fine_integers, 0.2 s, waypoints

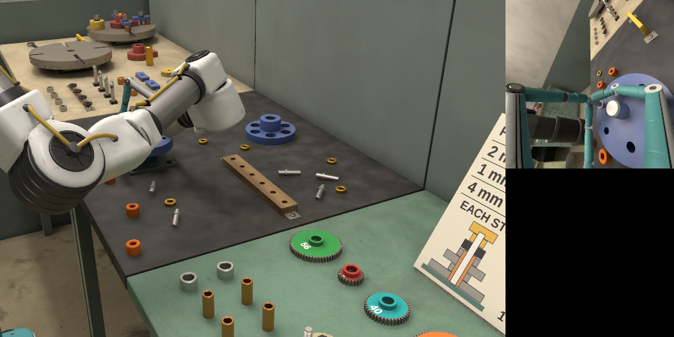R 382 2 82, -46 83 -33, 16 -28 -95, 8, tips 0 -10 165, 10 4 167, -10 3 167. Base. Camera 101 -1110 524, 44 79 -44, 88 -48 1
38179,194,8162,-18549,-4853,3432,753,0,-1001,16536,962,387,16716,-953,340,16704,0,0,0

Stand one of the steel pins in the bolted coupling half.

38193,138,8764,-18528,-4840,3453,1008,0,-1077,16522,1028,418,16699,-1025,377,16686,3,4,0
